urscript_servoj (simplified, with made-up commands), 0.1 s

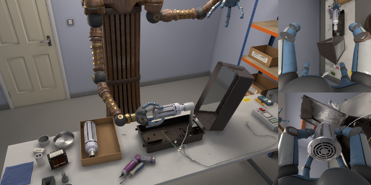R joints 15 30 -32 52 108 -80 101, 723 62 236, 0 100 0, -38 0 -93, 94, tips 0 -58 179, 57 -1 178, 1 56 178, -57 0 179. L joints 94 85 -46 96 -60 97 -131, 523 598 806, 51 -51 -69, -78 -61 -13, 195, tips 0 110 179, 110 0 179, 0 -110 179, -110 0 179. Torso joints 653. Camera 1811 -453 1197, -79 26 -55, 31 95 1
right: servoj([0.2594, 0.5161, -0.5584, 0.9163, 1.8782, -1.3959, 1.7546])
right: rq_move(132)
right: set_thumb([0.000, -0.058, 0.179])
right: set_index([0.057, -0.001, 0.178])
right: set_middle([0.001, 0.056, 0.178])
right: set_ring([-0.057, 0.000, 0.179])
left: servoj([1.6454, 1.4789, -0.8024, 1.6790, -1.0536, 1.6916, -2.2946])
left: rq_move(0)
left: set_thumb([0.000, 0.110, 0.179])
left: set_index([0.110, 0.000, 0.179])
left: set_middle([0.000, -0.110, 0.179])
left: set_ring([-0.110, 0.000, 0.179])
set_torso([0.653])

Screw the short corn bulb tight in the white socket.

right: servoj([0.2379, 0.5140, -0.5152, 0.9082, 1.8600, -1.4111, 1.3289])
right: rq_move(133)
right: set_thumb([0.000, -0.058, 0.178])
right: set_index([0.056, -0.001, 0.178])
right: set_middle([0.001, 0.057, 0.178])
right: set_ring([-0.057, 0.000, 0.178])
left: servoj([1.6455, 1.4792, -0.8017, 1.6796, -1.0528, 1.6913, -2.2937])
